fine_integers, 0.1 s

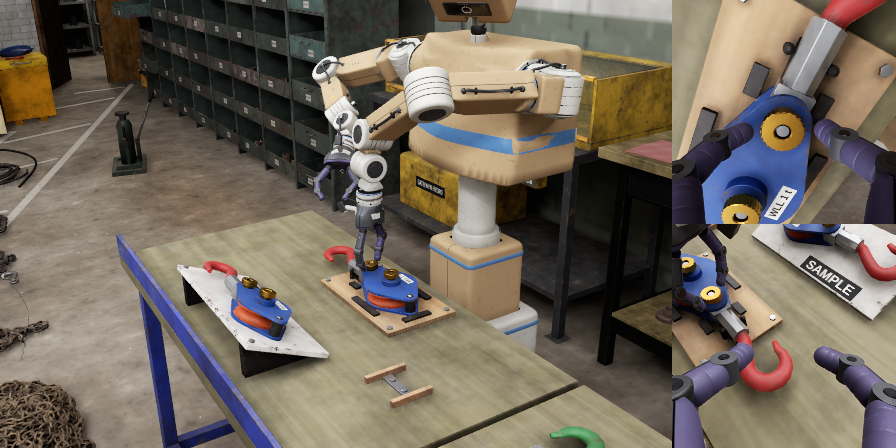R 340 -161 172, 55 61 -57, 74 -67 0, 46, tips 0 -31 146, 0 31 147. L 358 49 76, 0 0 -100, -88 -48 0, 46, tips 0 32 146, 0 -31 146. Base. Camera 1148 1406 807, -43 -82 -37, -88 47 -4
33984,-16143,17166,-22796,-10086,-11935,4575,0,-3137,14592,0,3098,14674,35756,4881,7587,-27010,16033,-50,4622,0,3159,14571,0,-3123,14641,0,0,0

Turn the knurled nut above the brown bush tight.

33999,-16154,17162,-22789,-10087,-11951,4554,0,-3143,14595,0,3129,14675,35467,5607,10059,-27017,16022,-51,4651,0,3231,14573,0,-3190,14635,-5,-4,0
